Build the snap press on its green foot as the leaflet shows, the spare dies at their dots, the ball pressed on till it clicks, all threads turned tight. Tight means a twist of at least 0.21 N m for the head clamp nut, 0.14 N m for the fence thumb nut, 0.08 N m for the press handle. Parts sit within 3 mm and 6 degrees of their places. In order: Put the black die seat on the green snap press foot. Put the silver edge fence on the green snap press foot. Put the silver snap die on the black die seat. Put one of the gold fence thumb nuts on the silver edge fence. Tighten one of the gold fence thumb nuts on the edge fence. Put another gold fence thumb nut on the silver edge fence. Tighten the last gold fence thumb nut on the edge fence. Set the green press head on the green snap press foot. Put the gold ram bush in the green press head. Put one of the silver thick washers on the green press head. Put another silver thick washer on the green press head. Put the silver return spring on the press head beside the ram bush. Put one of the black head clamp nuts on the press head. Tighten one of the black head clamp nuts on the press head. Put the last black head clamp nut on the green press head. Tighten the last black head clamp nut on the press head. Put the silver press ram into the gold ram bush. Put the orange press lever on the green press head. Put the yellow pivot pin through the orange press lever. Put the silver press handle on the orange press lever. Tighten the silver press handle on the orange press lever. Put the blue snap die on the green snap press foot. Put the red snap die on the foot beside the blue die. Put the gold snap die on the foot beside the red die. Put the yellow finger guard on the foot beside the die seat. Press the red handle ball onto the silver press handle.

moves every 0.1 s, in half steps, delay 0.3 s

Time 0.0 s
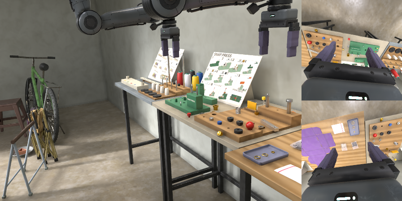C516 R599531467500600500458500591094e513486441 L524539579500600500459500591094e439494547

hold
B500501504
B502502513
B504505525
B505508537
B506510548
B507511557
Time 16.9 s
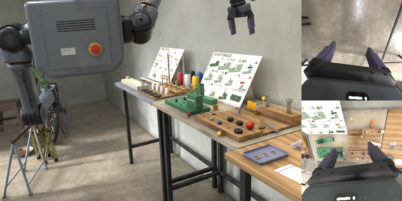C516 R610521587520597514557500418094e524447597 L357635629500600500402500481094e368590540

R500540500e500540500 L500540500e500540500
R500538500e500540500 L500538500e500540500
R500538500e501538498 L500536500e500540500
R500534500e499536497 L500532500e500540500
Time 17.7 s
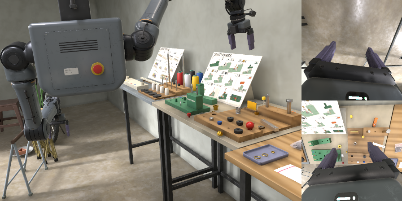C516 R610538587520597514557500418094e524463596 L357652629500600500402500481094e368608540

hold
hold
hold
R496514485499504502460
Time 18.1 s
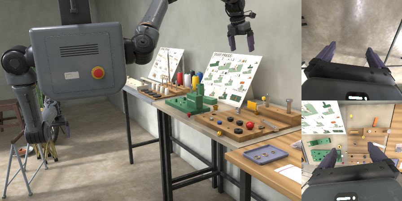C516 R610539587520597514557500418094e524464597 L357653629500600500402500481094e368608540

R492528468499510506460
R486546448500514509460
R479560429500518509460
R474572416498522510500
R474576412497524512500
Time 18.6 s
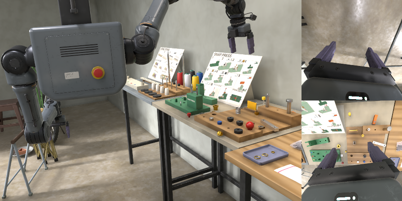C516 R609543583518598513553501415083e526466596 L357653629500600500402500481094e368608540

R472578411499524513500
R470578410500524511500
R468578409498524510500
R468580409497524507500
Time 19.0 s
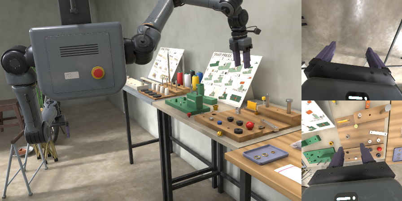C516 R603559564512599509537504407050e536471595 L357653629500600500402500481094e368608540

R467580411497524507500
R466578413497524507500
R466578413495524507500
R466578415495524507500
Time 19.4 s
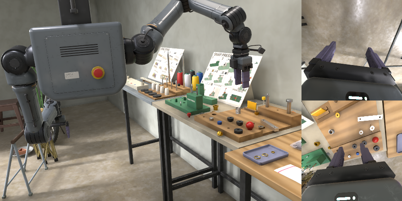C516 R596577543506600507519505402050e549479589 L357653629500600500402500481094e368608540

R466572419496522505500
R469564427494518504500
R476550446495514502500
R485534465497510501500
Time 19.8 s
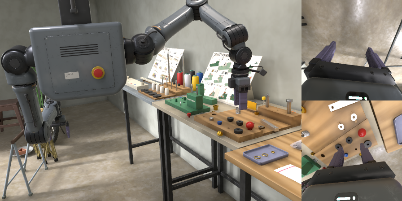C516 R589595524502600503500503400050e562490579 L357653629500600500402500481094e368608540

R491518481
R497508492
hold
R500500500
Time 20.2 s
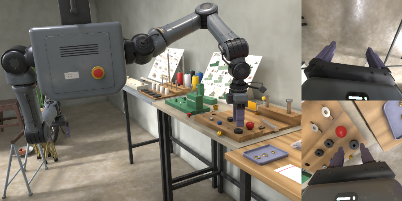C516 R584604514500600500491500400050e567496575 L357653629500600500402500481094e368608540

hold
hold
R500510500499502502500
R501520498
R501522498
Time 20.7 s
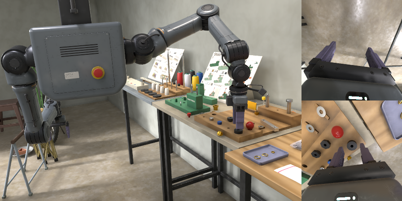C516 R584605513500600500491500400050e567497574 L357653629500600500402500481094e368608540

R500522500
R500518500
R500514500
hold
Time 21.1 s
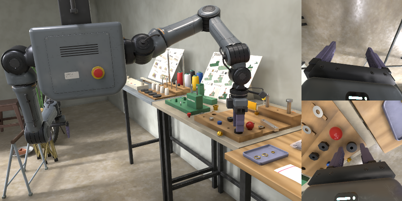C516 R584609512499600500490500401050e569500573 L357653629500600500402500481094e368608540

R500502500
R500500500500500500460
R500500500500500500460
R500500500500500500460
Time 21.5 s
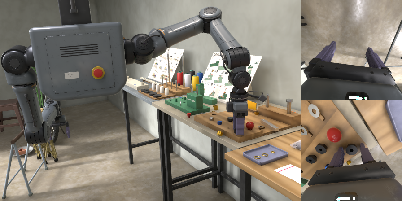C516 R584612512499600500490500401050e569501572 L357653629500600500402500481094e368608540

hold
R500500500500500500464
hold
hold
hold
